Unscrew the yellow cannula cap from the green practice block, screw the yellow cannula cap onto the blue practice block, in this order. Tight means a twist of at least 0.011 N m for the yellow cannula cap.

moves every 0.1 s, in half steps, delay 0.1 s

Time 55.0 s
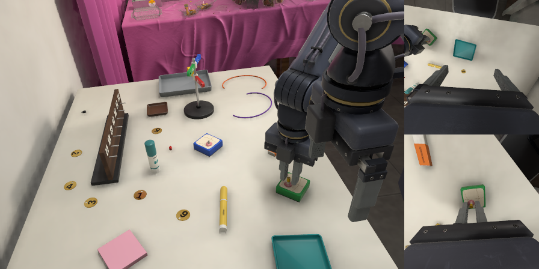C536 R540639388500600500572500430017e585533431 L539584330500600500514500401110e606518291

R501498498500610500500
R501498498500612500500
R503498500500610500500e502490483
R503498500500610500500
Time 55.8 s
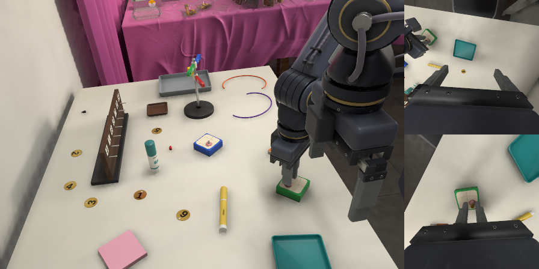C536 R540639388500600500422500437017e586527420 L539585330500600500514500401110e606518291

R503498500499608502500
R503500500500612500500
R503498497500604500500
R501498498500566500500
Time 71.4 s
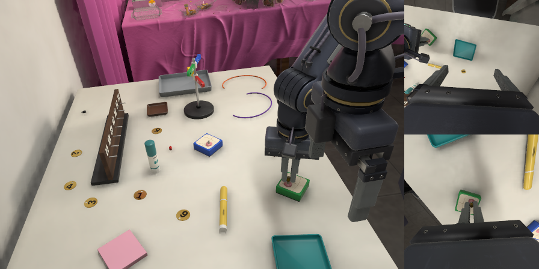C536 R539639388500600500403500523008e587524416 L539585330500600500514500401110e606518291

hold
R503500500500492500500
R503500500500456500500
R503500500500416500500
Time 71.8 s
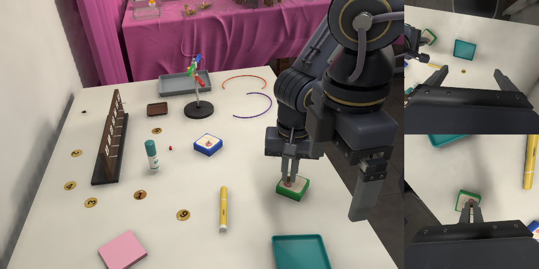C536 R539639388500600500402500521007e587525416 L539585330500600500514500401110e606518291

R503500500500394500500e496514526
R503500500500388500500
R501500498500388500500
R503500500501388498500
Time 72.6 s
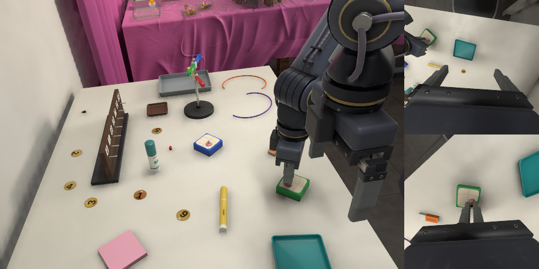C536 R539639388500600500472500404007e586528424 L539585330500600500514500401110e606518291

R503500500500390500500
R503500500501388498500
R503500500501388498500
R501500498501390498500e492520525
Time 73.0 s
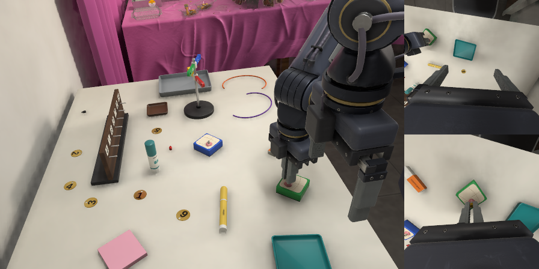C536 R539639388500600500557500418007e585532430 L539585330500600500514500401110e606518291

R501500498500392500500
R501500498500390500500
R501500498500390500500
R501500498500388500500e492524525
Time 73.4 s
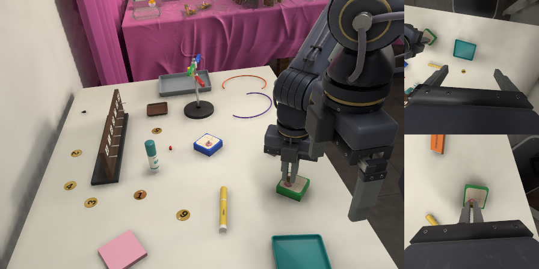C536 R539639388500600500596500472007e585535434 L539584330500600500514500401110e606518291

R501500498500388500500
R501500498500388500500
R501500498500392500500
R501500498500388500500e495528524
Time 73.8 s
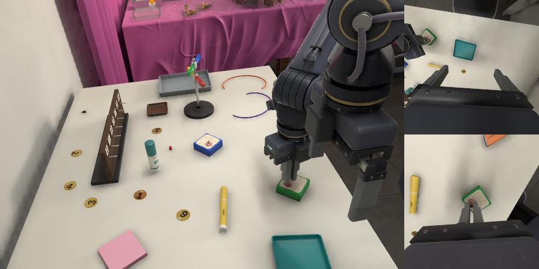C536 R540639388501600500581499558007e583540439 L539585330500600500514500401110e606518291

R500500497499388502500
R500500497499390502500
R500500497500390500500e492528522
R501500498500396500500
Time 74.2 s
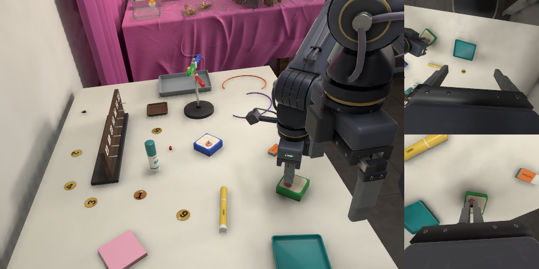C536 R540639388500600500525500597007e583544443 L539584330500600500514500401110e606519291

R501498498500432500500
hold
R501498498500496500500
hold
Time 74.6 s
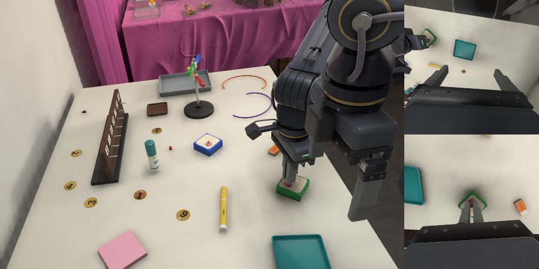C536 R539639388500600500476500597007e582548445 L539585330500600500514500401110e606519291

hold
R499474502499506502500
R492450506499512502500
R479430521502516501500
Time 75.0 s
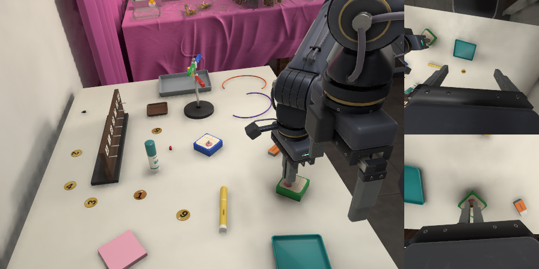C536 R539636389500600500478500597007e584545445 L539585330500600500514500401110e606519291

R464428535500516500500e523482501
R451436547500514500500e515494508
R442450558500514500500e503504508
R436462564500514500500e492512506
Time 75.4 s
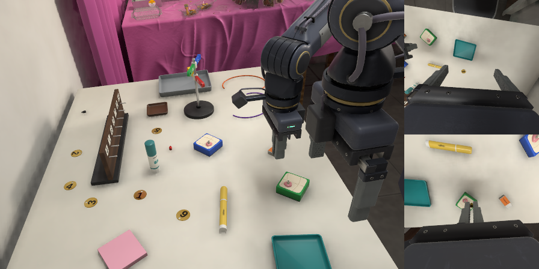C536 R531622397500600500488500599007e588543446 L539584330500600500514500401110e606518291

R432474568500514500500
R430486569502514501500
R431496567502514501500
R431504567502514501500
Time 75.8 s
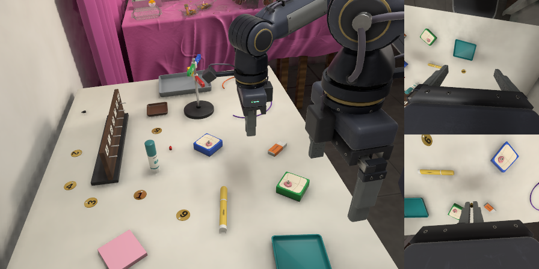C536 R516618411500600500498500600007e584547447 L539585330500600500514500401110e606518291

R432516566502514501500
R434530564502514501500
R440540557500514500500
R456548544502514501500
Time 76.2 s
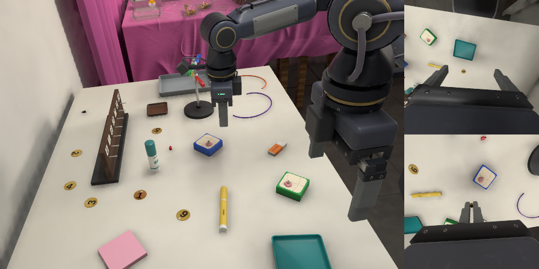C536 R503621423500600500507500600007e578554447 L539585330500600500514500401110e606518291

R472548526502514501500e475542502
R488538511502514501500
R496526505502514501500
R500512500
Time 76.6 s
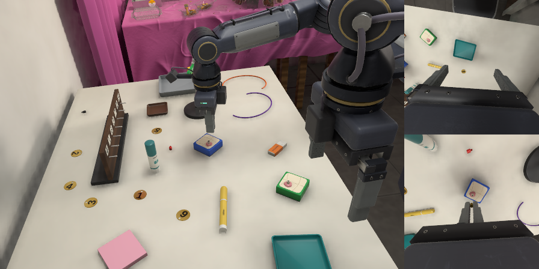C536 R496631430500600500518500598007e572562447 L539585330500600500514500401110e606518291

hold
hold
hold
R496510502
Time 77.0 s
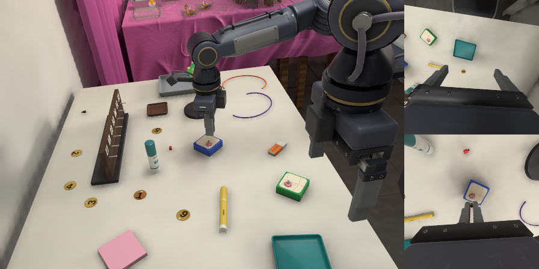C536 R496633430500600500521500598007e572563447 L539584330500600500514500401110e606518291

R490520505
R492522503500502500500
R497516500
hold
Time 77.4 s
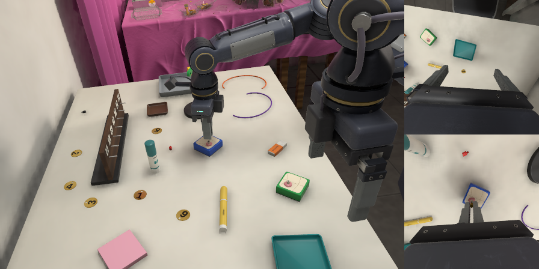C536 R494637431500600500522500598007e570565446 L539585330500600500514500401110e606518291

hold
hold
R501500498
R501502498
R503504500
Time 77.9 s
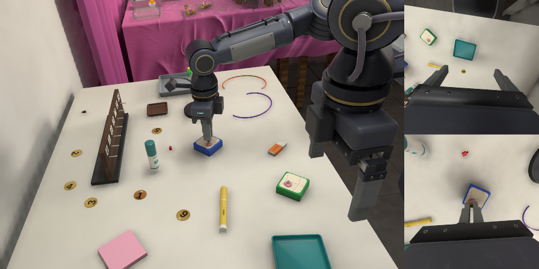C536 R494638431500600500522500598007e570566446 L539585330500600500514500401110e606518291

hold
R504502498
R503502497
R501502498
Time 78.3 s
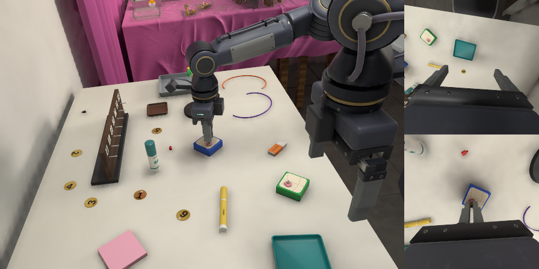C536 R494639431500600500522500598007e570566447 L539585330500600500514500401110e606518291

hold
R501498498
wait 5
R501498498499546502500
R501498498499592502500
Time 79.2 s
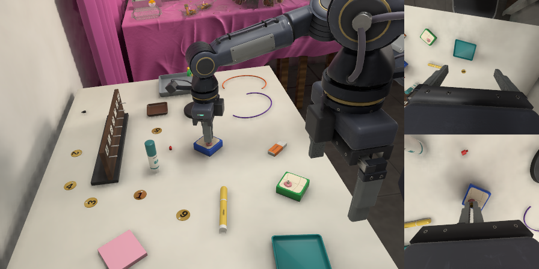C536 R494639431500600500524500597007e570566447 L539585330500600500514500401110e606518291

R501498498500616500500
R501498498500616500500e494490489
R501498498500618500500
R501498498500618500500
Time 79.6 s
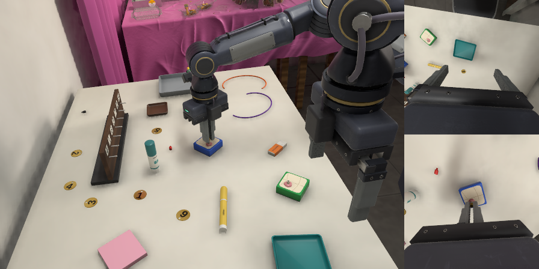C536 R494639431500600500587501549007e570563445 L539585330500600500514500401110e606518291

R501498498500616500500
R501498498500616500500e496490489
R501498498500614500500
R503498500500616500500
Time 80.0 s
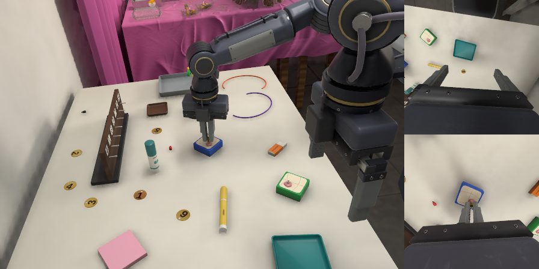C536 R494639431500600499595500468007e569560442 L539585330500600500514500401110e606518291

R503498500500616500500
R503498500500618500500
R501498498501616498500e493494486
R501498498501616498500
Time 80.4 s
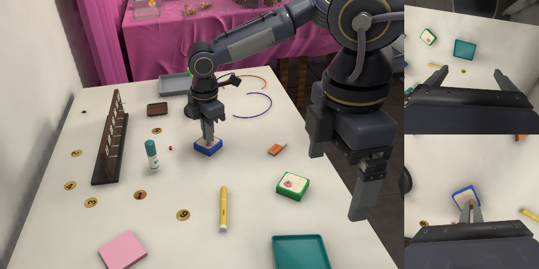C536 R494639431499600500539500408007e569556439 L539585330500600500514500401110e606518291

R501498498500614500500
R503498497499616502500
R503498497500618500500
R503498497500616500500
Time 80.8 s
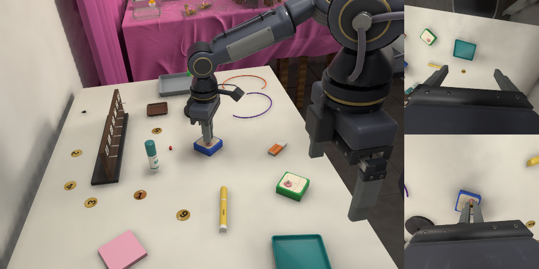C536 R494639431500600500459500409007e568554436 L539585330500600500514500401110e606518291

R503498497500616500500e495492485
R501498498500616500500
R501498498500616500500
R501498498500618500500
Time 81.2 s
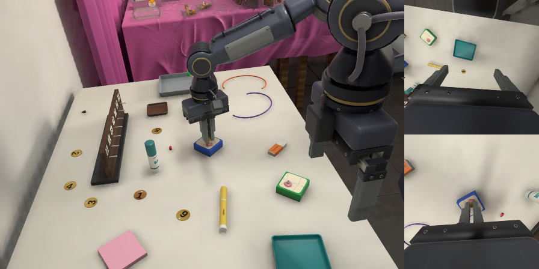C536 R494639431500600500405500469007e567552432 L539584330500600500514500401110e606518291

R501498498500618500500
R501498498500618500500e496492483
R501498498502616501500
R501498498502618501500
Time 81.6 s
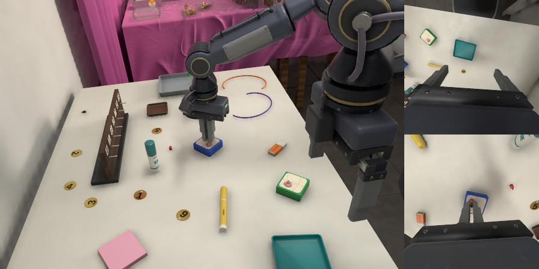C536 R494639431500600499414501550007e566549428 L539584330500600500514500401110e606518291

R501498498502616501500
R501498498500610500500
R501498498500588500500e498498487
R501498498502560501500
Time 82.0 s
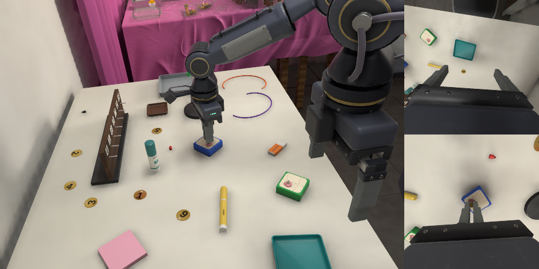C536 R494639431500600500477501597007e565547423 L539585330500600500514500401110e606518291

R503498500500544500500e493496475
R503500500500542500500e482492439
R503500500501542498500e473494413
R503498500502532501510e476500424
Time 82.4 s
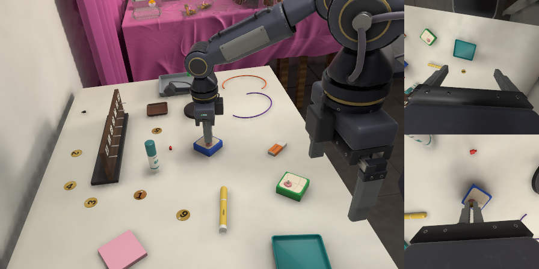C536 R494639431500600499510501599007e563546417 L539585330500600500514500401110e606518291

R503498500502518501500
hold
hold
hold
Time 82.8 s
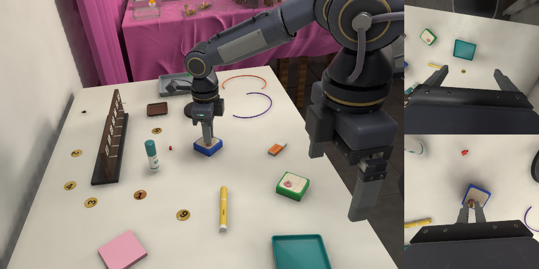C536 R494639431499600500522500598017e561545407 L539584330500600500514500401110e606519291

R501498498
R501498498500474500500
R501498498500430500500
R501498498500396500500
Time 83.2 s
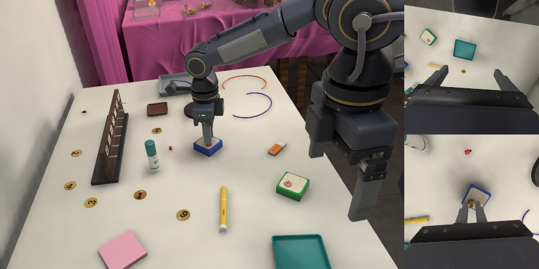C536 R494639431500600500509500600017e561546407 L539585330500600500514500401110e606519291

R501496498500386500500
R503496500500384500500
R501496498500382500500
R501498498500384500500
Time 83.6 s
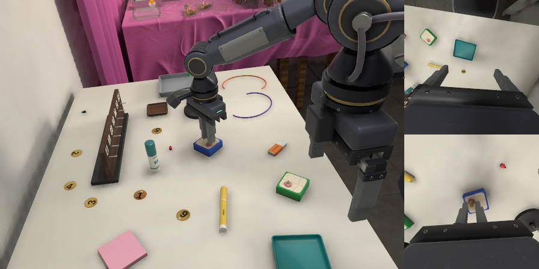C536 R494639431500600500433500575017e562545412 L539585330500600500514500401110e606519291

R501498498500384500500
R503498500500384500500
R503498500500382500500
R501498498500382500500
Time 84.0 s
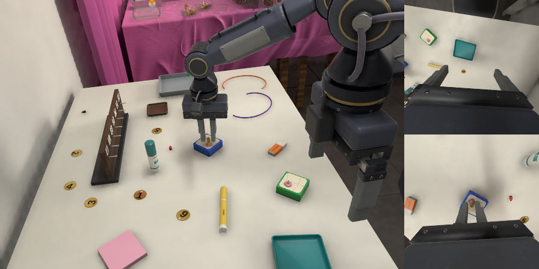C536 R494639431500600500400500491017e564546418 L539585330500600500514500401110e606519291

R503498497500382500500
R503498500500386500500
R503498500500384500500
R501498498500382500500e505512531
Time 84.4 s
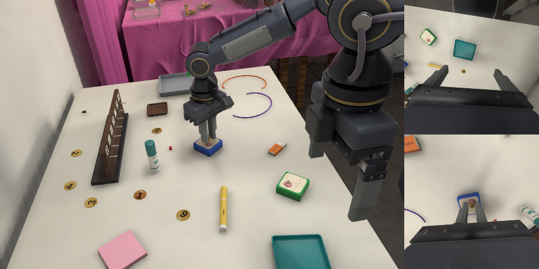C536 R494639431500600500432500427017e565547422 L539585330500600500514500401110e606519291

R501498498500382500500
R501498498500384500500
R501498498500386500500
R503498497500386500500
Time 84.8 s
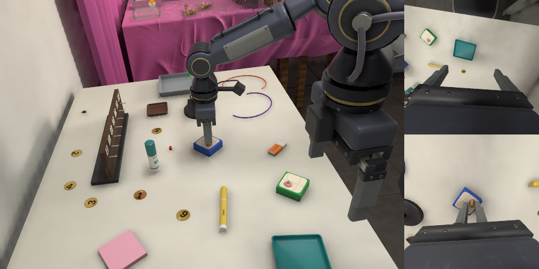C536 R494639431500600500510500401017e566549428 L539585330500600500514500401110e606518291

R501498498500384500500
R501498498500382500500
R501496498500384500500
R504498498500384500500
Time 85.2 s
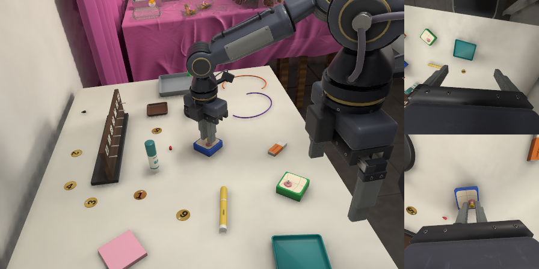C536 R494639431500600500580500440017e567551431 L539585330500600500514500401110e606518291

R501498498500382500500
R503498500500408500500
R501498498500454500500
hold
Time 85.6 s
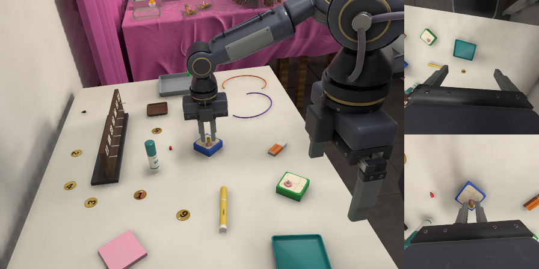C536 R494639431500600500600500508017e568553435 L539585330500600500514500401110e606518291

R501498498500498503500
hold
R503496500500500500500
hold
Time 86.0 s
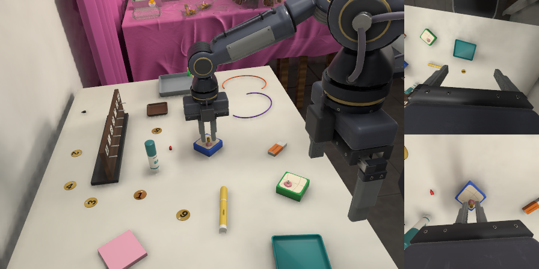C536 R494639431499600500599501510017e568553435 L539584330500600500514500401110e606518291

hold
hold
R501500496
R501500493500500500495
hold
